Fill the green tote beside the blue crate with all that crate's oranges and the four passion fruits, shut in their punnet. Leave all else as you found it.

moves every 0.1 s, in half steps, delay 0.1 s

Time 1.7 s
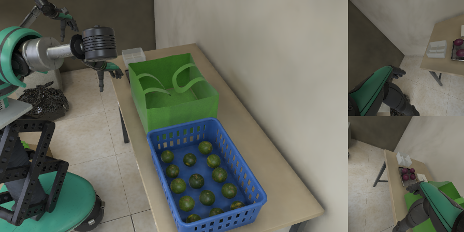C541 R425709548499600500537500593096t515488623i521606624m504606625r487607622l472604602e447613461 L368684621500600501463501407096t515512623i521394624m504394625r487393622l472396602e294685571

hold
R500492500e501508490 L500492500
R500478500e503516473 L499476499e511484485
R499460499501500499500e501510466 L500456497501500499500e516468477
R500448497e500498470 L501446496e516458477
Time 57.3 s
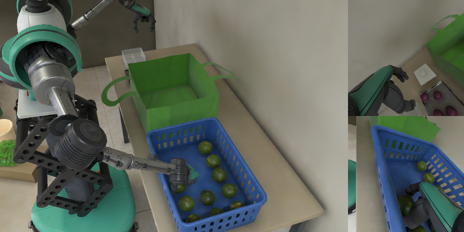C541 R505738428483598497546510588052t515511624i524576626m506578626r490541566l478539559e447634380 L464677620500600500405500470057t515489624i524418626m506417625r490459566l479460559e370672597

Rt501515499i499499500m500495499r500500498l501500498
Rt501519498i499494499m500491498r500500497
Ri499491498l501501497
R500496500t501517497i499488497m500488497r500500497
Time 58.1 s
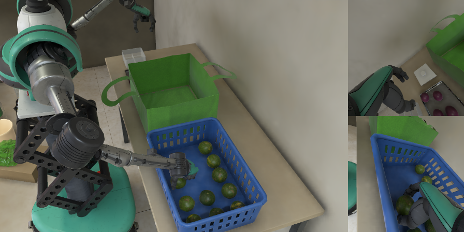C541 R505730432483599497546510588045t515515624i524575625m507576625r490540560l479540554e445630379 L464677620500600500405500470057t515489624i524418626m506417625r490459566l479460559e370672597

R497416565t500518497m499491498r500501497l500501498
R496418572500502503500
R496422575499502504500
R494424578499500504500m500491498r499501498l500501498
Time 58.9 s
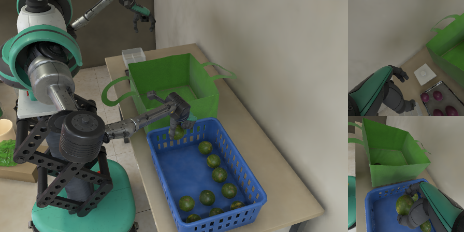C541 R503699462479598495546515587045t515515624i524575625m506576625r490542556l478542551e449628380 L464677620500600500405500470057t515489624i524418626m506417625r490459566l479460559e370672597

R487436588498500509500e550516540
R487440591496502507500e556514549
R481448594496502507500e558514556
R476458597496500507500e558516564
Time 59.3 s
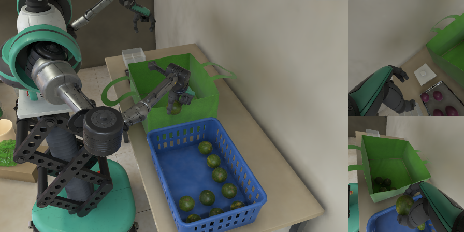C541 R499684483473596492546520586045t515515624i524575625m506576625r490542556l478542551e462632391 L464677620500600500405500470057t515489624i524418626m506417625r490459566l479460559e370672597

R472476599496500507500e555518570
R465498598498502509500e548522571
R459526592496502507500e540528572
R457546585497500506500e531530569
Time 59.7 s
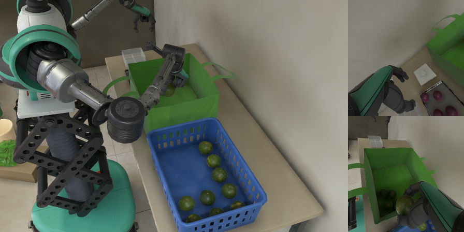C541 R493682501468594490545525586045t515515624i524575625m506576625r490542556l478542551e471635403 L464677620500600500405500470057t515489624i524418626m506417625r490459566l479460559e370672597

R458564575497500506500
R462572568497502506500
R463578564499502504500
R463584558499500504500
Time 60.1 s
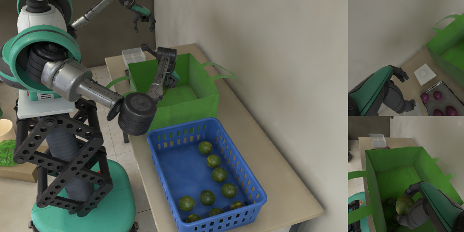C541 R483698519463592487544530585045t515515624i524575625m506576625r490542556l478542551e476645420 L464677620500600500405500470057t515489624i524418626m506417625r490459566l479460559e370672597

R464588554
R467588551500500500500
R470590548
R472590542
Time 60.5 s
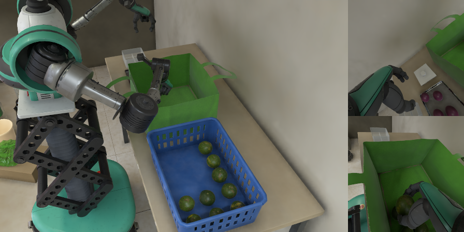C541 R476717530462591486544531584045t515515624i524575625m506576625r490542556l478542551e475655432 L464677620500600500405500470057t515489624i524418626m506417625r490459566l479460559e370672597

R477586534e483532542
R483578525t500513498i500494499m500493498r500501500
R492560514t500504500i500498500m500497500
R495546506t500499500i500501500m500501500r500499500
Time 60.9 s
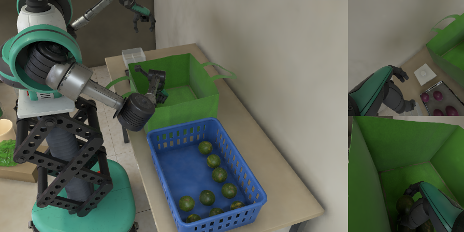C541 R472732536461591486543531584046t514515624i524575625m506576625r490542556l478542551e472660439 L464677620500600500405500470057t515489624i524418626m506417625r490459566l479460559e370672597

R499524501t500499500i500502500r500499500
Rt500499500i500502500m500502500
Rt500498500i500502500m500502500
Rt500495500i500506500m500506500r500500501l500499501
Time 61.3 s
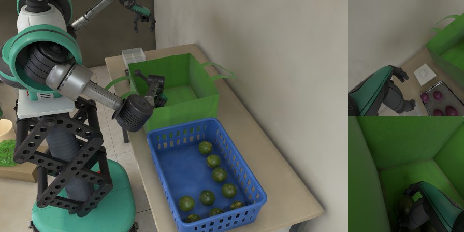C541 R472737537462591487544531585051t514512624i524578625m506579626r490541556l478542551e470662441 L464677620500600500405500470057t515489624i524418626m506417625r490459566l479460559e370672597

Rt501493500i500508500m500508500r500499504
Rt501496500m500506500l501498505
Rr500499507l501499504
hold
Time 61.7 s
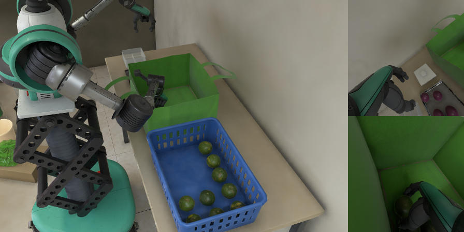C541 R472737537462592487544530585064t515507624i524585625m506586626r490540561l479540555e470662441 L464677620500600500405500470057t515489624i524418626m506417625r490459566l479460559e370672597

Rr500500504l501498503
Rr500500502l501499503
R504476496r500500502
R509444490i500502500m500501500
